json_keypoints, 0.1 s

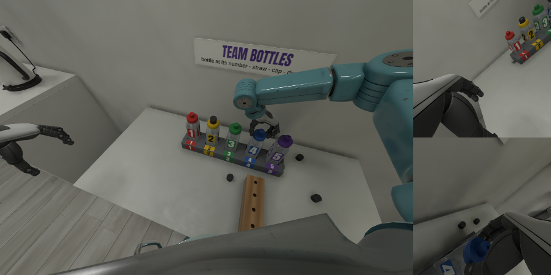R 443 -292 191, 0 0 -100, -19 -98 0, 47, tips 16 15 125, 22 76 125, 4 77 125. L 397 373 293, 0 0 -100, -90 43 0, 85, tips 15 3 124, 21 -97 125, 4 -97 125. Base. Camera 127 -13 622, 61 -11 -78, -18 -98 0
{"right": {"points": [443.0, -291.5, 310.7, 449.5, -259.3, 190.5, 436.8, -324.7, 190.8], "thumb": [15.7, 14.9, 124.5], "index": [21.6, 76.5, 125.3], "middle": [3.7, 76.6, 125.1]}, "left": {"points": [396.9, 373.5, 412.9, 349.8, 395.6, 292.7, 444.4, 350.6, 293.0], "thumb": [15.2, 3.1, 124.4], "index": [21.0, -96.7, 125.5], "middle": [4.2, -96.5, 125.2]}, "base": [0.0, 0.0, 0.000]}

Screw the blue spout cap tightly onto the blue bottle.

{"right": {"points": [442.9, -291.5, 310.4, 443.8, -257.4, 190.2, 442.5, -326.6, 190.5], "thumb": [14.7, 13.5, 124.5], "index": [21.6, 78.4, 125.3], "middle": [3.7, 79.0, 125.1]}, "left": {"points": [397.1, 373.3, 412.8, 350.1, 395.4, 292.7, 444.4, 350.5, 293.0], "thumb": [15.5, 2.8, 124.8], "index": [21.0, -96.8, 125.5], "middle": [4.2, -97.1, 125.2]}, "base": [0.0, 0.1, 0.000]}
